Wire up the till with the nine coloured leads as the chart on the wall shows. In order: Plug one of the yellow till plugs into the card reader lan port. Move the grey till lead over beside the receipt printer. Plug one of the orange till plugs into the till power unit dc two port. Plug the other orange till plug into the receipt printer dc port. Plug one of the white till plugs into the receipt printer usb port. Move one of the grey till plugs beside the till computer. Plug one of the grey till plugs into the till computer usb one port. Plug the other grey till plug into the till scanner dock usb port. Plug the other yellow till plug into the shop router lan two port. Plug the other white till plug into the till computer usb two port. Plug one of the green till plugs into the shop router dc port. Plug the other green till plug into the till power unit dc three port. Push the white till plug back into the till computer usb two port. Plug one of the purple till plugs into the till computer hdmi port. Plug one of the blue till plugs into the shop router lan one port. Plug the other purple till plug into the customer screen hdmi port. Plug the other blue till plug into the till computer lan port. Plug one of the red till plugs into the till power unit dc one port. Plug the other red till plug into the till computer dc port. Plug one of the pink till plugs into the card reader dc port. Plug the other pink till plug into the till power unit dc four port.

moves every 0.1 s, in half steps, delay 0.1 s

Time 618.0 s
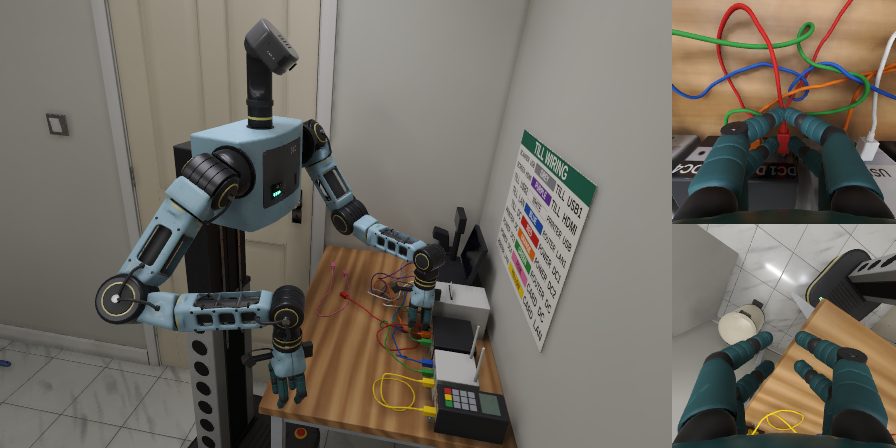C525 R487678413500600500462500592022t518481631i519519631m481519631r481481631e411624414 L573690495499600501512499599000t518506631i519496631m481488631r481511631e520632549

L514498500
L516500499
L519498499
L520498498
hold
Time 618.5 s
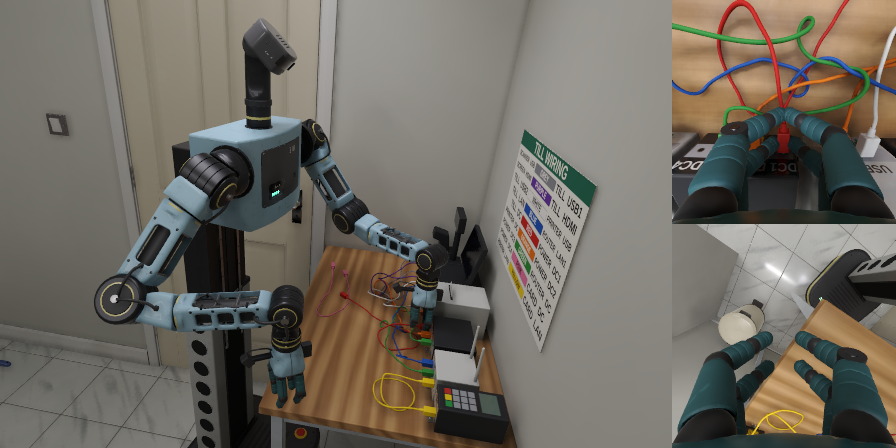C525 R487678413500600500462500592022t518481631i519519631m481519631r481481631e411624414 L574690495499600501513499599000t518506631i519496631m481488631r481511631e521630548

hold
hold
L512500499
hold
hold
hold
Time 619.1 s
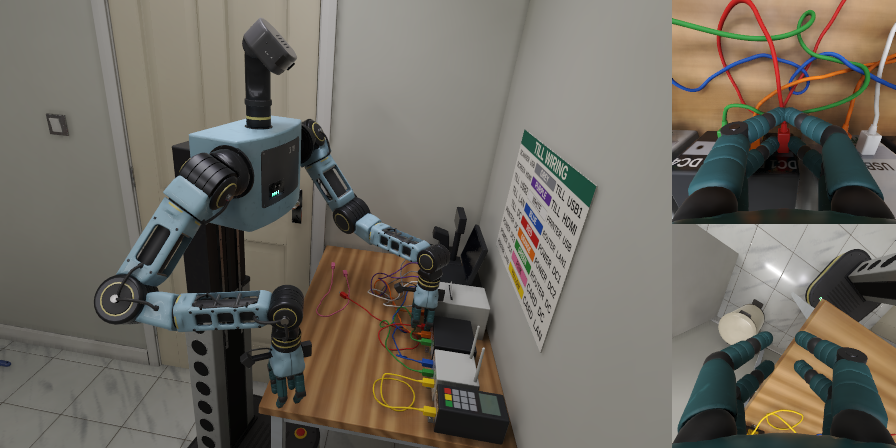C525 R487678413500600500462500592022t518481631i519519631m481519631r481481631e411624414 L575690495498600501513499599000t518506631i519496631m481488630r481511631e522630547

L504500499t500474482i500536470m500537473r500462472
L498498501t500486491i500521485m500524487r500475486
L497500502t500504498i500498497m500504497r500496497
L497494502t500511500i500487500m500495500r500506500
L492474503499498498500t500512501i500485501m500494500r500506500
L481450508499492498500i500484502m500495501r500506500
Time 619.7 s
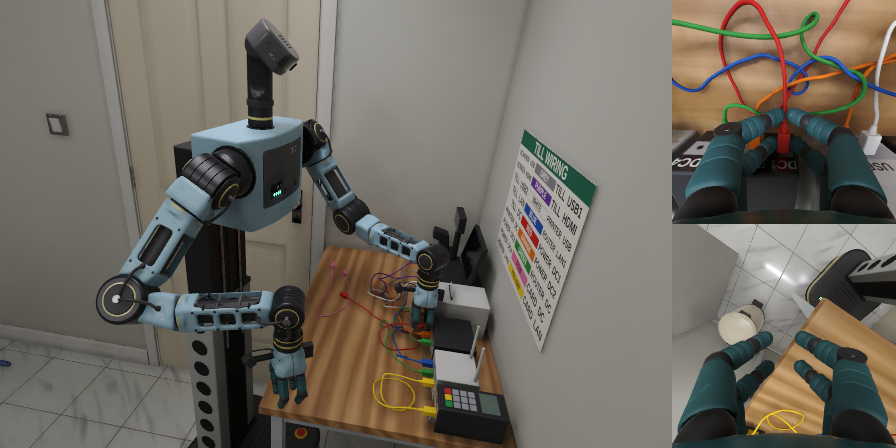C525 R488678412500600500462500592022t518481631i519519631m481519631r481481631e411624414 L575688495499600501512499599016t519517631i519485630m481483630r481517631e521631548

L454438525499468498500t500503501r500503501
L429442545499440498500i500498500m500500501r500501500e436542534
L411458557500416500500t500499500i500502500r500499500
L405474563500404500500i500503500m500501500
L407488567501400502500
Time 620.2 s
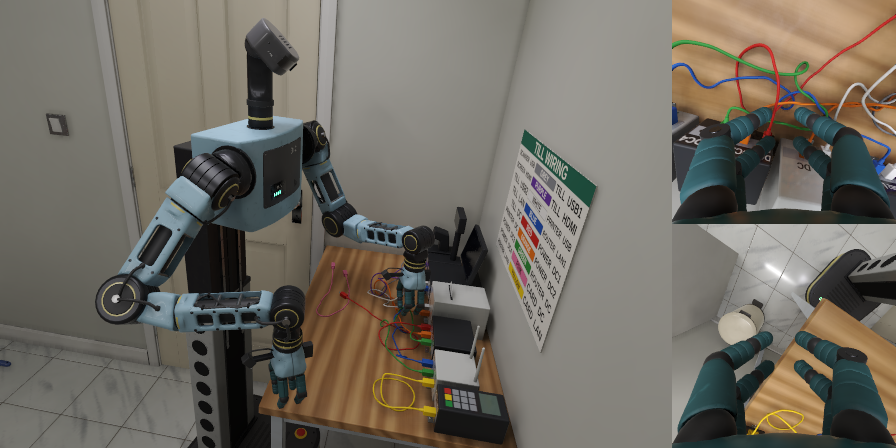C525 R487678413500600500462500592022t518481631i519519631m481519631r481481631e411624414 L560678503501600499466501594021t519518631i519481631m481482631r481518631e508639556

L413496568501398502500
L419502566501398502500i500501500
L426504566501398502500
L431506565501398502500
L433508566501398502500
